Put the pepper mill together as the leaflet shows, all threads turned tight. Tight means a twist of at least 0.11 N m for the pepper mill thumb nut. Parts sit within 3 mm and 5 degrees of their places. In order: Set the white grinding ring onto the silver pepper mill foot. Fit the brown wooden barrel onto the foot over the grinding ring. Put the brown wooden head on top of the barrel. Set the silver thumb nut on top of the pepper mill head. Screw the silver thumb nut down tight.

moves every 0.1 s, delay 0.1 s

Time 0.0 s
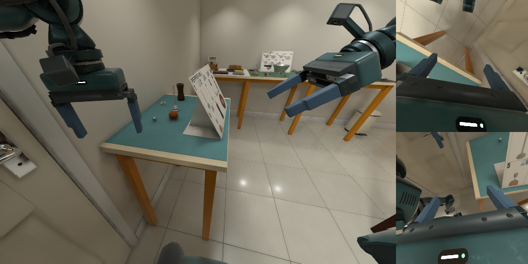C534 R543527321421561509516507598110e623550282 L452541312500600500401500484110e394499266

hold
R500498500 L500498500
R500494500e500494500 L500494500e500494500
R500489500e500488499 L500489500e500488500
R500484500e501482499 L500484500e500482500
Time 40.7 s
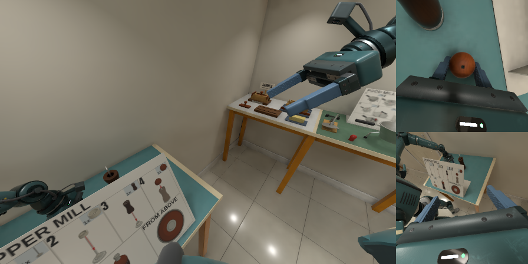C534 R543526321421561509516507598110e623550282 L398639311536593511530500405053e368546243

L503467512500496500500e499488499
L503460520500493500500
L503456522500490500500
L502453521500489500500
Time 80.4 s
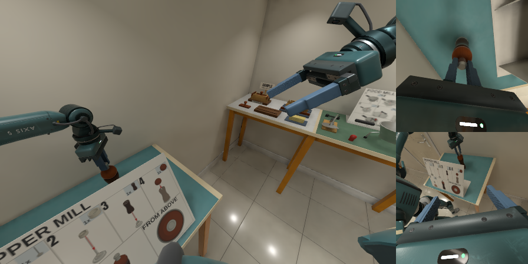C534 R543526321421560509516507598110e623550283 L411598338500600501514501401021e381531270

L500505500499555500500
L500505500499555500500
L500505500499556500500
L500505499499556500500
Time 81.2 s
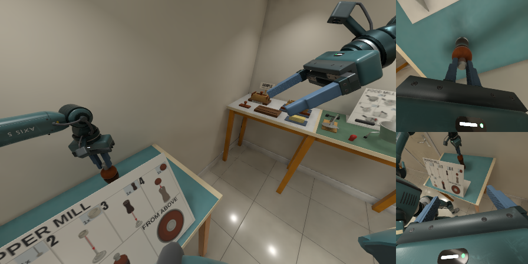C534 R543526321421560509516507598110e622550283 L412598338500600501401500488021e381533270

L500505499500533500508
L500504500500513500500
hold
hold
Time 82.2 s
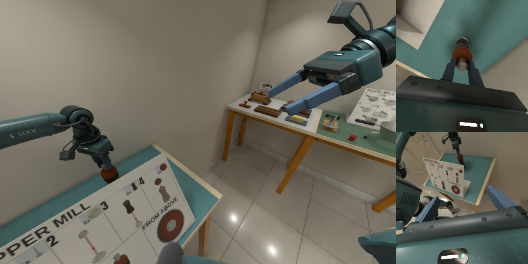C534 R543526321421561509516507598110e623550283 L412599338500600500404500527029e381534269

L500499500500446500500
L500499500500445500500
L500499500500445500500
L499499500500444500500e501496501
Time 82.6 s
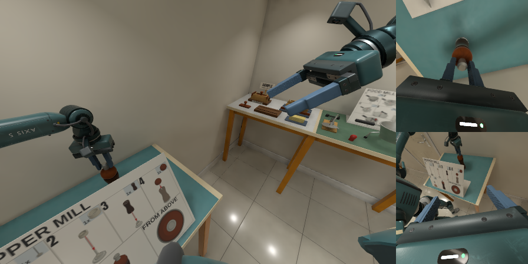C534 R543526321421560509516507598110e623550282 L412599338500600500409500459029e381533269

L499499500500445500500
L500499500500445500500
L500500500500445500500
L500500500500444501500
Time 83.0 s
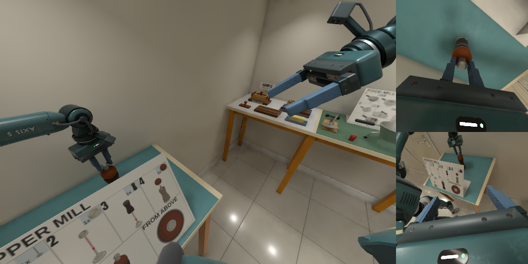C534 R543526321421560509516507598110e623550282 L411598338501600500465500406029e381532269

L500500500500445501500e501495500
L500500500500445500500
L500499500500445500500
L500500500500445500500
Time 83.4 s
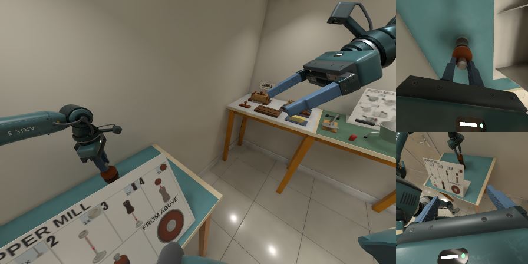C534 R543526321421561509516507598110e623550282 L411598338500600500543500410029e381531270

L500500500500445500500e501495500
L501500500500445500500
L500500500500444501500
L500500500500444501500
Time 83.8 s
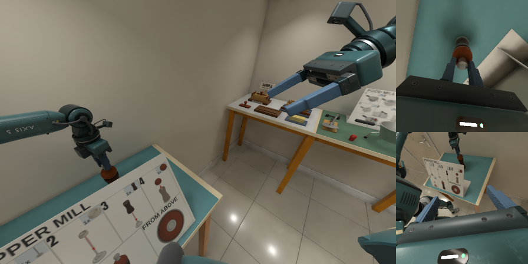C534 R543526321421561509516507598110e623550282 L411598338500600500591500458029e382530270

L500500500500445500500
L500500500501445500500e501494500
L500500500500444500500
L500500500500445500500
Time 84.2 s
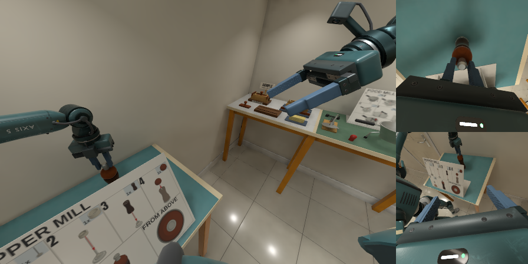C534 R543526321421561509516507598110e623550282 L411598338500600500590500544029e382528270

L500500500500445500500
L500500500500449501500
L500500500500467500500
L500500500500487500500
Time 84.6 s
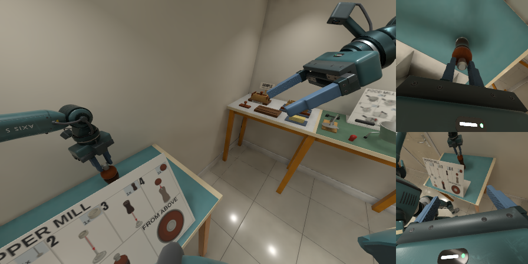C534 R543527321421561509516507598110e623550282 L412598338500600500533500594029e382527270

hold
L500500500500500500471
hold
hold
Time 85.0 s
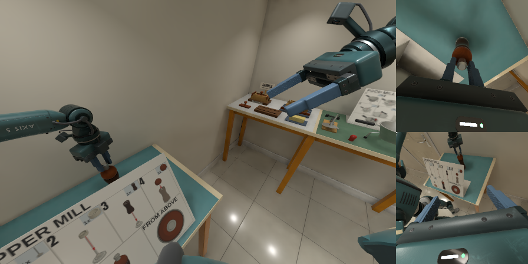C534 R543527321421561509516507598110e623550282 L411598338500600500522500598025e382527270

hold
hold
L500501500
L500502500500504500500
L500502500500522500500e501499501
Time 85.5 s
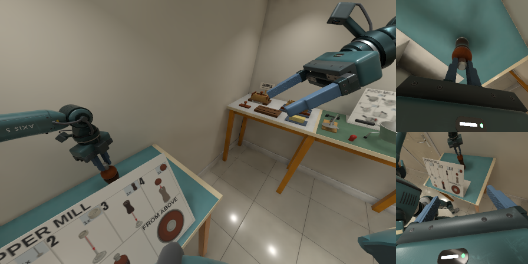C534 R543527321421561509516507598110e623550282 L411598338500600500522500598021e382527270

L500503500500542500500
L500503500500553500500
L500503500500556500500
L500504500500556500500
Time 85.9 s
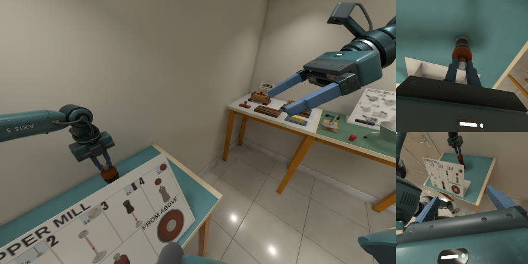C534 R543526321421561509516507598110e623550282 L411598338500600500572500569021e382528270

L500504500500556500500
L500505500500556500500e500503501
L500505500500556500500e500503501
L500506500500556500500e500503501
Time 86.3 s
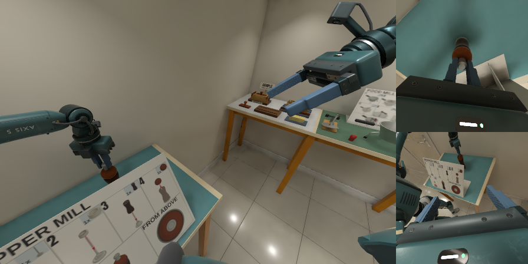C534 R543526321421560509516507598110e623550283 L411598338500600501600500497021e382529270

L500506500499556500500
L500507499499556500500
L499507499500556500500
L499508499500556500500
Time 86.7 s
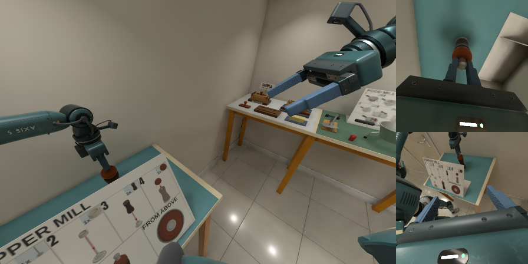C534 R543526321421560509516507598110e622550283 L412598338500600501568500427021e382530270

L499508500499556500500
L499509500499556500500e501503502
L499509500499556500500
L499510500499556500500
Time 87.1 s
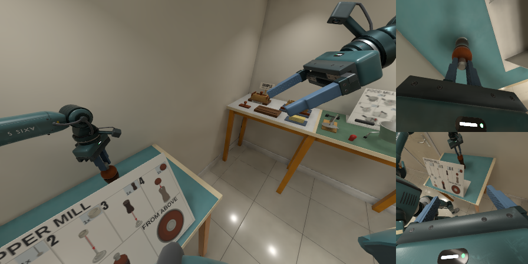C534 R543526321421560509516507598110e622550283 L411598338501600501495501400021e381532270

L499510500499557500500
L499510500500557500500
L499511500500556500500
L499511500499556500500e500502500
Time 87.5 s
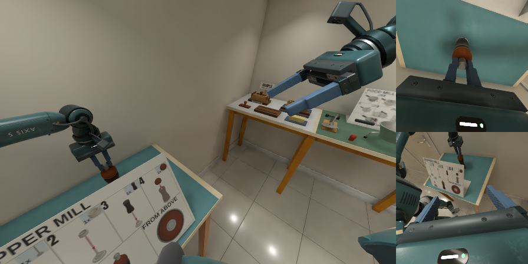C534 R543526321421560509516507598110e622550283 L411598338501600501425501433021e381533270

L499511499499557501500
L499511500499557501500
L500510499499554500500
L500509499499535500500
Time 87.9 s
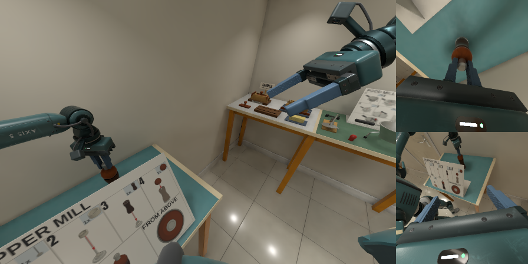C534 R543526321421560509516507598110e622550283 L411599338500600501400500505021e381534270

L499508499499515500500
hold
hold
L499504499
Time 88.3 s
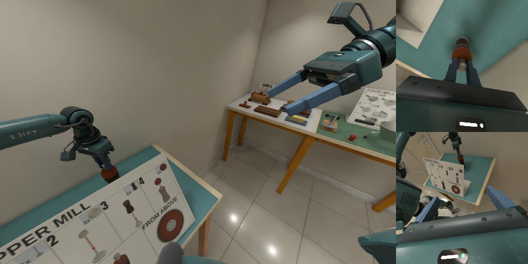C534 R543526321421560509516507598110e622550283 L411599338501600501403500526021e381534270

L499501499499501501523
hold
hold
hold
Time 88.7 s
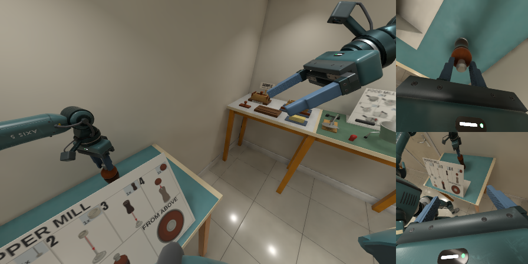C534 R543526321421561509516507598110e623550282 L412600338500600500404500526040e381534269

L500499500
L500495500
L500490500
L501483499501499500500
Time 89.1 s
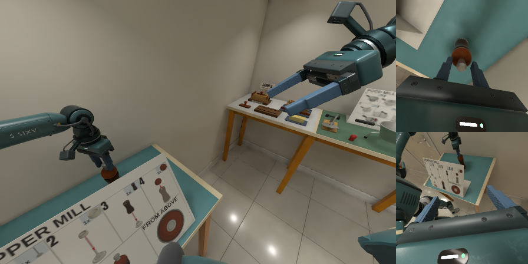C534 R543526321421561509516507598110e623550282 L412599338500600500404500527044e381534269

L501476498503498500500
L501471495506495500500
L502469493509492501500
L503469490512490502500e489487478
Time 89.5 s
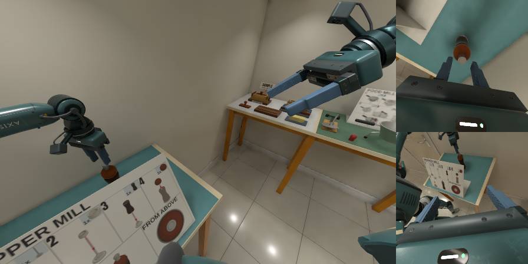C534 R543526321421560509516507598110e623550282 L412588336499600506402498522044e379531266

L504470490513489502500e490488478
L503473490513490502500e491491479
L503476491511491501500
L502482493508493501500
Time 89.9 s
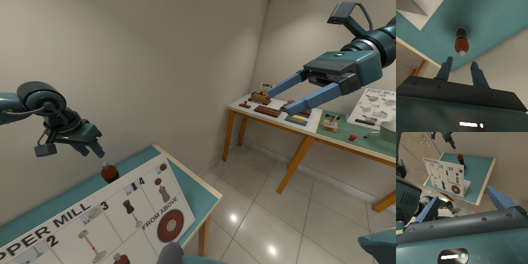C534 R543526321421560509516507598110e623550282 L413576332494597524400492506044e375526257

L501488495505495501500
L500495498
hold
hold
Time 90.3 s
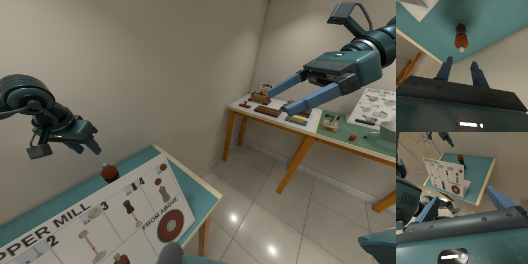C534 R543526321421560509516507598110e623550282 L413572330491595530400491499044e373525254

hold
hold
hold
hold
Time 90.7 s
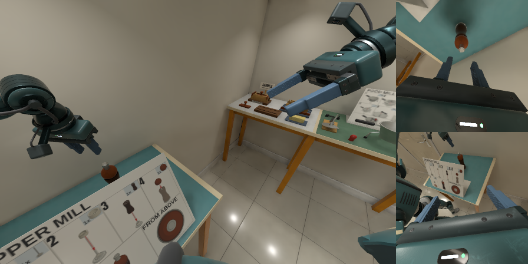C534 R543526321421561509516507598110e623550282 L414572330492595530400491500044e373525254

hold
hold
hold
hold
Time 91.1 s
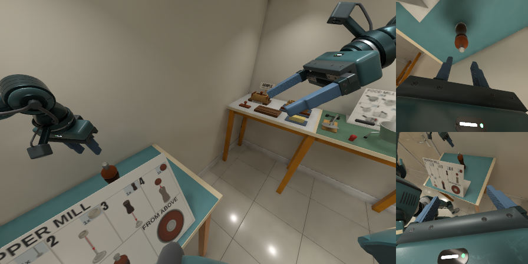C534 R543526321421561509516507598110e623550282 L414572330492595530400491500044e373525254

done
